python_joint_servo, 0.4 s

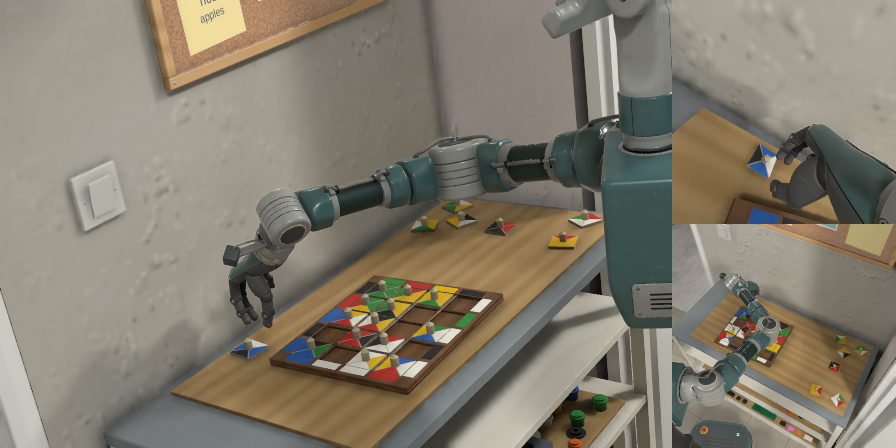R joints 78 29 -78 72 43 -82 73, 711 -154 905, -1 0 -100, 87 -49 -1, 28, tips 15 25 125, 23 68 126, 6 68 125, -10 41 64, -21 39 59. Torso joints 651. Base. Camera 43 1323 1691, 30 -88 -37, -95 -26 -16
arm.servo_j([1.364, 0.507, -1.360, 1.265, 0.757, -1.423, 1.281])
arm.gripper.move(0.028)
arm.move_thumb(0.015, 0.025, 0.125)
arm.move_index(0.023, 0.068, 0.126)
arm.move_middle(0.006, 0.068, 0.125)
arm.move_ring(-0.010, 0.041, 0.064)
arm.move_little(-0.021, 0.039, 0.059)
torso.move(0.651)
base.move(0.000, 0.000, 0.000)

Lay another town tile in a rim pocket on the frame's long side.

arm.servo_j([1.357, 0.425, -1.361, 1.095, 0.729, -1.349, 1.243])
arm.move_ring(-0.010, 0.040, 0.066)
